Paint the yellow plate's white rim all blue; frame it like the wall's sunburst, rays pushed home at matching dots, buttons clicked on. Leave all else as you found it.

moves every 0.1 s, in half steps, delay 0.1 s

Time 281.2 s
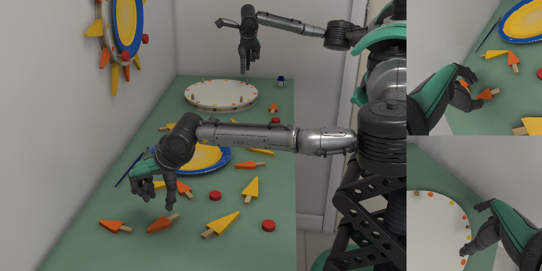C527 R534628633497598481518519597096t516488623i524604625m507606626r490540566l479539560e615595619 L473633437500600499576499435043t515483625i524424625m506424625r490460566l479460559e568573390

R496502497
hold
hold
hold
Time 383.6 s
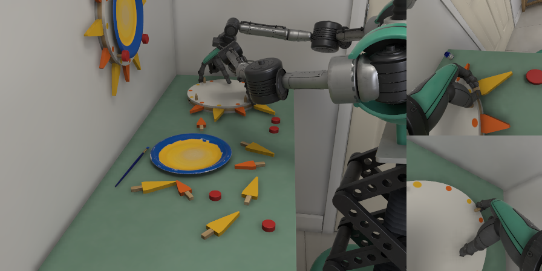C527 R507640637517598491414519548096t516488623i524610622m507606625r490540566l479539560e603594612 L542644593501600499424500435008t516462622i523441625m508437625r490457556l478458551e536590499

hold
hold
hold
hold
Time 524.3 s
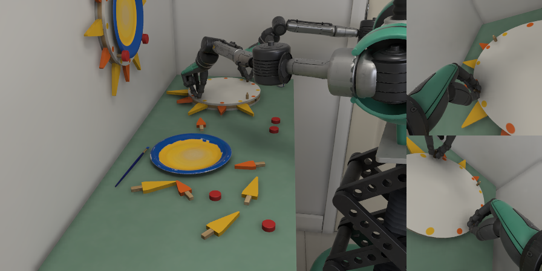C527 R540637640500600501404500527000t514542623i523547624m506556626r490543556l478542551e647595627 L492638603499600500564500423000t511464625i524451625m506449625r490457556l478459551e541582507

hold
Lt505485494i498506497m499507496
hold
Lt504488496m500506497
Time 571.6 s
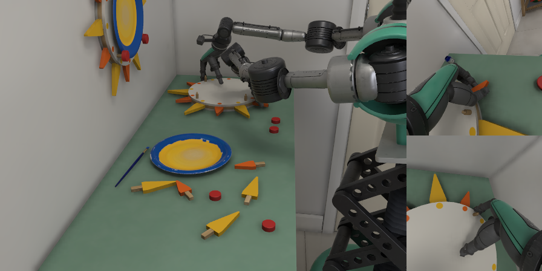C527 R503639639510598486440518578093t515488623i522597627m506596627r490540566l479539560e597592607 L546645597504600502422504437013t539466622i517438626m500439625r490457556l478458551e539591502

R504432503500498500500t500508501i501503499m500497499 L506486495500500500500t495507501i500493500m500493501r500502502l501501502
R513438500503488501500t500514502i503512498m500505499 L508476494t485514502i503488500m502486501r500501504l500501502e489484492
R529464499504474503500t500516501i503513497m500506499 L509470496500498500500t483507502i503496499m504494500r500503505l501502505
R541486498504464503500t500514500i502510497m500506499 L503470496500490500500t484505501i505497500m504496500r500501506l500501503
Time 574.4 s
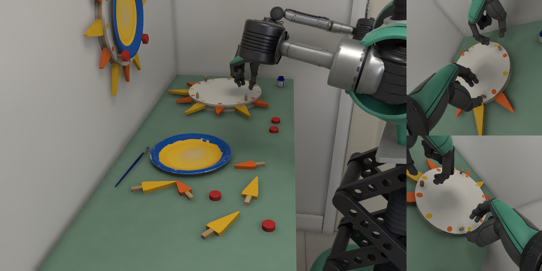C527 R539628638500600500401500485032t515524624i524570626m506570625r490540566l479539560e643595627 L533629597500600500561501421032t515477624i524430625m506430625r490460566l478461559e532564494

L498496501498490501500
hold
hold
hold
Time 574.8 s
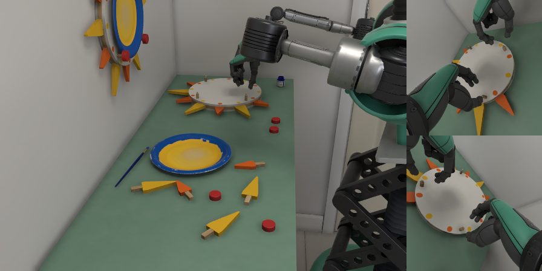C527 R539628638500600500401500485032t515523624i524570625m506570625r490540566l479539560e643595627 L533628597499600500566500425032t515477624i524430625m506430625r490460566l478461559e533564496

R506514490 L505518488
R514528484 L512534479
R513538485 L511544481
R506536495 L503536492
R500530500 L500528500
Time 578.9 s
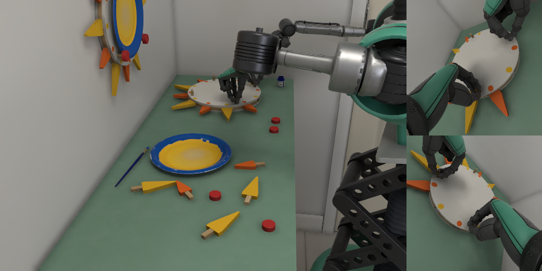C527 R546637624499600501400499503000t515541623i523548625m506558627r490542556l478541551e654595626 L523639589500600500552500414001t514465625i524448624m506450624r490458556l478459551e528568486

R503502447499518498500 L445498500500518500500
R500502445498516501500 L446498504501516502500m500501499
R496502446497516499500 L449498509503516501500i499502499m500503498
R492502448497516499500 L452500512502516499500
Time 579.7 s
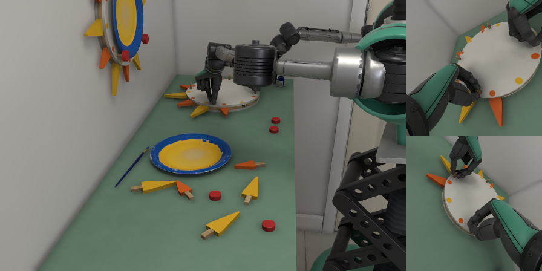C527 R543637608500600501403500526000t514542623i523549625m506558627r490543556l478542551e649599625 L504639591500600500531500405000t512461624i523449624m506451623r490457556l478458551e527575485

R487502469499510498500i499494498e471510496 L477498516500510500500t503490496i499504499m500503499
R489496478500508500500t502509497m500495498e476506496 L481498511500508500500t501491496m500504498
R494498487 L488498508500506500500t501492497i499506498
R497500495500502500500i498495497 L495500503
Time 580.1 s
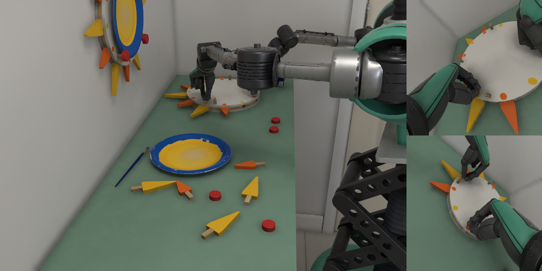C527 R541637602500600500405500532000t514543623i524548625m506551624r490543556l478542551e643602624 L499638594500600500524500403000t515456623i523449625m506449624r490457556l478458551e530579490

Rm500495498
Rt502510497
Rt502509497i498496498
R500498500t501501499i500502500m500502499r500499502l500499501 Lt501499499i500497500m500497500r500501502l500501501
Rt501488501i502514502m500513501r500498507l501498505 Lt500512501i501487501m501486501r500501504l501503504
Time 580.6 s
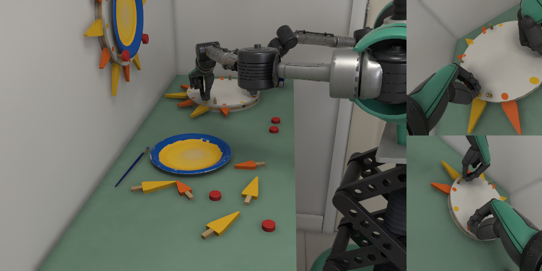C527 R541637602501600500405501532000t515543623i524549625m507551625r490543556l478542551e643603624 L499638594500600500524500403000t515456623i523449624m506449624r490457556l478458551e530579491

Rt501479501i502521502m501519501r500498506l501497506 Lt500520502i502484501m501481502r500502508l500501506
Ri500518500m500517501l501499507 Lt500520502i500483501m501483502l501501507
Rt500488501i499511499m499510500r500500502 Lr500500504
Rr500500502 Lr500500502l501501503
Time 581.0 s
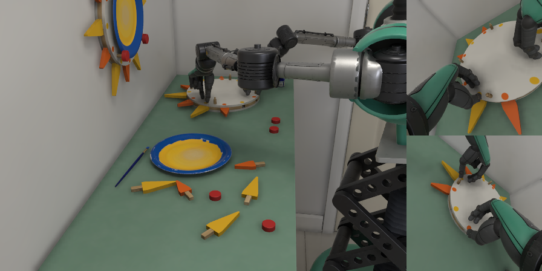C527 R541637602501600500405501532026t516526624i525567626m507568625r490541562l479539556e643603624 L499638594500600500524500403024t515473624i525434625m507432625r490459563l478460556e530579491

Rr500500502l500500502 Lr500500502
Rr500500502
Rr500500502
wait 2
R502498499 L500496500
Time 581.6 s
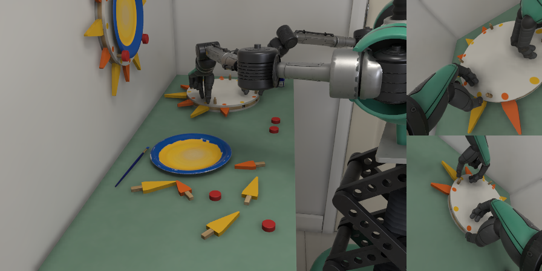C527 R541637602501600500405501532034t515522625i524571625m506571625r490541566l479539560e643603624 L499638594500600500524500403034t515478625i524429626m507429626r490459566l479461559e530579491

R502492499 L500492500
R500482500 L502482499
R496462502 L501464497
R492450506500504500500t500497500i500503500m500503500 L498450487t500502500i500498500m499497500
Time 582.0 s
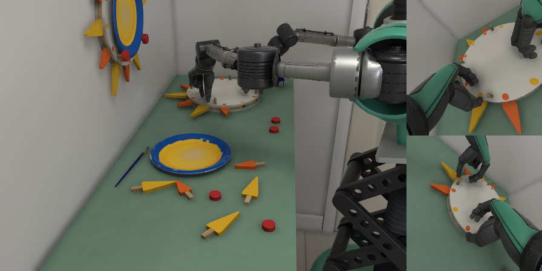C527 R541635602501600500405500532034t515522625i524571625m506571625r490541566l479539560e642602624 L499636594500600500524500403034t515478625i524429626m507429626r490459566l479461559e530578491

R481460520498516496500t500492500i500509500m500509500 L486458453500502500500t500508500i500492500m499492500
R468480536497528495500t500486500i500514500m500514500 L474480415500504500500i500492500m500492500
R458494545496538493500t500483500i500517500m500517500 L466496390500506500500e467492396
R453500550496540493500t500482500i500517500m500518500 L465502383499506498500e476494392
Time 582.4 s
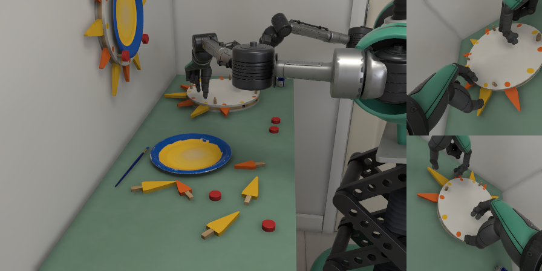C527 R536628607503600499410503544054t515513625i524582625m506582625r490541566l479539560e636601624 L496630583499600500522500403048t515484625i524422626m506421626r490459566l479461559e526575481

R455500553496542493500t500482499i500518500m500518500 L465502383499504498500e484498394
R454502556497542495500t500484498i500515499m500516500 L467504383499504498500e492506397
R453500554496542495500t500489498 L467502383499506498500e500506400
R453500554496542495500 L466502381497506499500e507506405
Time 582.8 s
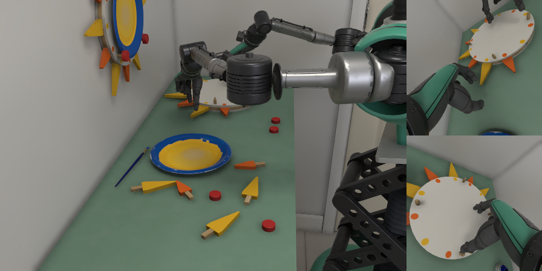C527 R527629617507600494427509568096t515491624i524604625m506603626r490541566l479539560e624602621 L489630560500600500519500402050t515486625i524421626m507420626r490459566l479461559e522575460

R455500553496542495500 L466504381e511506410
R454500556496540495500 L465502383500504500500e516506414
R454502556494540496500 L465504383499506498500e519508421
R454500556495540498500 L465502383499506498500e524506426
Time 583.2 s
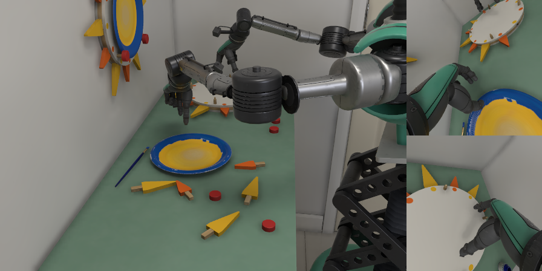C527 R518629628508599487450515585096t515487623i524605624m506606625r490541566l479539560e611599616 L482631536500600500516500401050t515486625i524421626m507420626r490459566l479461559e524576441

R459500549497538499500 L468502384497506499500e526504431
R467498541497532499500 L466500385e525504441
R477500529497522499500 L466502385500504500500e526504445
R486500518498514501500 L465504383500504500500e528502448
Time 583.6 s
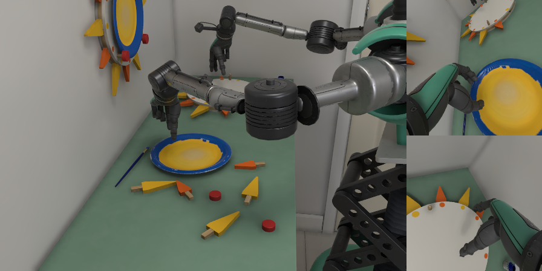C527 R510629637506598481472520594096t515487623i524605624m506606625r490541566l479539560e598593609 L475631513500600499513499401050t515486625i524421626m507420626r490459566l479461559e529577427

R495500509 L467502383500506500500
L468502384497506499500
L467502387
L468502393499504498500
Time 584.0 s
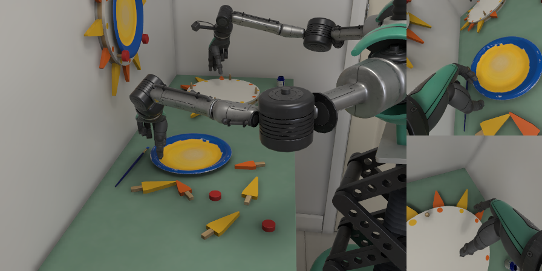C527 R508629639505598480476520595096t515487623i524605624m506606625r490541566l479539560e595590606 L468632490500600499509499400050t515486625i524421626m507420626r490459566l479461559e534578418

L474502410500504500500
L481500434
R500500500 L488500457
L493500472
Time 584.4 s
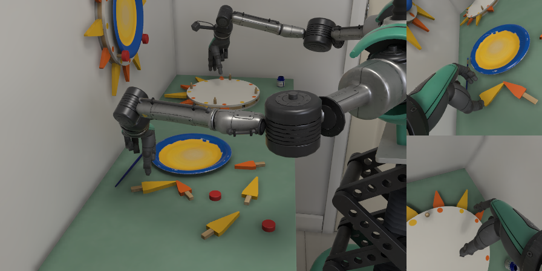C527 R508629639505598481476520595096t515487623i524605624m506606625r490541566l479539560e595590606 L463632473500600500507500400050t515486625i524421626m507420626r490459566l479461559e537578415

L496500487
hold
hold
L501504502
L501526502500502500500e495500504
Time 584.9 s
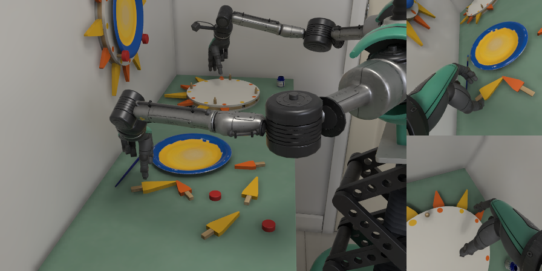C527 R508629639505598481476520595096t515487623i524605624m506606625r490541566l479539560e595590606 L462632471500600499507499400050t515486625i524421626m507420626r490459566l479461559e537578414

L501550502
L498556501
L500548500
L500536500
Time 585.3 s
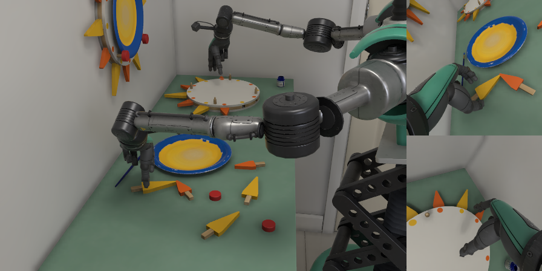C527 R508629639505598481476520595096t515487623i524605624m506606625r490541566l479539560e595590606 L462640471500600499506499400050t515486625i524421626m507420626r490459566l479461559e536580415

L503528501
L500516500
hold
hold
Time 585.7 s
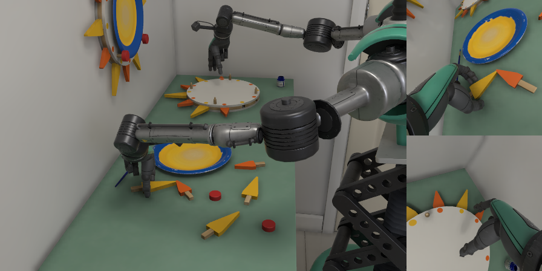C527 R508629639505598481476520595096t515487623i524605624m506606625r490541566l479539560e595590606 L462646471500600500506500400050t515486625i524421626m507421625r490459566l479461559e536582416

hold
Lt500492500i500506500m499506500
L500504500t500487500i500511500m500512500
Lt500487500i500512500m500512500
Lt500488500i500513500m500513500
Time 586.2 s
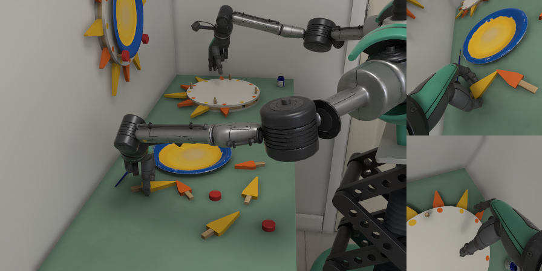C527 R508629639505598481476520595096t515487623i524605624m506606625r490541566l479539560e595590606 L462646472500600500506500400036t515479625i524426626m506428626r490459566l479461559e536582416

Lt500497499i500500499m500501499
Lt501492498i499500499m499503498r500500499l500500499
Lt501487496i499501498m499504497r500500497l501500497
R497508504 L502490499499504498500i499504499
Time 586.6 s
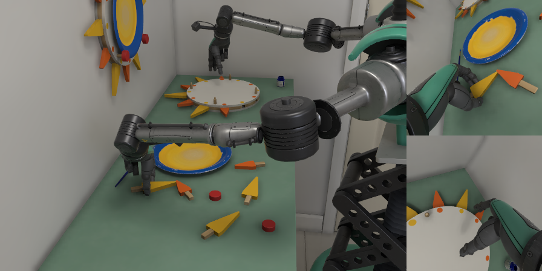C527 R508629639505598481476520595096t515487623i524605624m506606625r490541566l479539560e595590606 L462646472500600500506500400034t515478625i524429625m506429625r490459565l479461559e536582416

R495526509500498500500 L504462503499510498500t501487497i500506499m500507498r500500497
R495544509500496500500 L519450524500518500500r500500497l501500497
R500554504 L544462558500526500500t500489498
R503546496 L565482586500530500500i499506499r500500497e495492507
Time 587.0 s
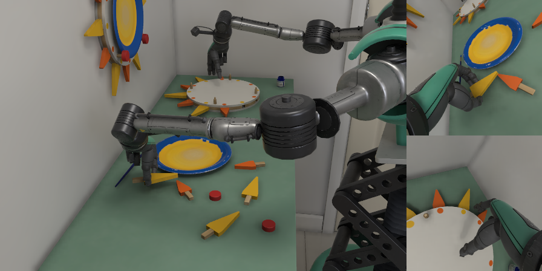C527 R508635640505598481474520594096t515487623i524605624m506606625r490541566l479539560e595591606 L464640474500600499497499400033t515476624i524429625m506429625r490460561l479461555e535581417

R503532492 L572492596500532500500r500499497l500500498e491494513
R502514490 L571496594500532500500e490498516
L571500594500532500500e484504526
R501500497 L571498594500532500500t501488497r500499498l500499499e480504532
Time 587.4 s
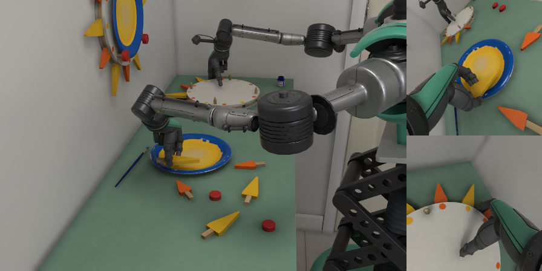C527 R508641639505598481474520595096t515487623i524605624m506606625r490541566l479539560e596595605 L478638493499600499475499403033t515477624i524430625m506429625r490459558l479461553e534580419

L572496596502534499500e480502537
L571500594502534499500e475506545
L569498595502532499500r499499499l500499499e475506553
L571498594500532500500e475506559
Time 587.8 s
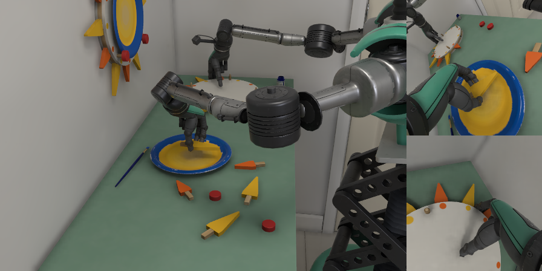C527 R508641639505598481474520595096t515487623i524605624m506606625r490541566l479539560e596595605 L492638512499600499454499411033t515477624i524430625m506429625r490458557l479460552e530580426

L572496596500532500500e476504565
L573498595500532500500e477506571
L571498594500532500500e480506577
L571498594502532499500e483506584
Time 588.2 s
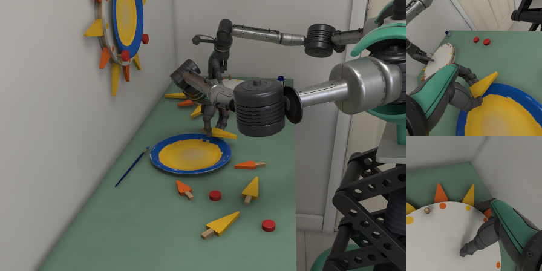C527 R508641639505598481474520595096t515487623i524605624m506606625r490541566l479539560e596595605 L507638531499600499435499424033t515477624i524430625m506429625r490458556l478459551e525581439

L569498595502532499500e489504590
L571498594500532500500e493504595
L571498594500532500500e500504600
L571498594502532499500e506506604
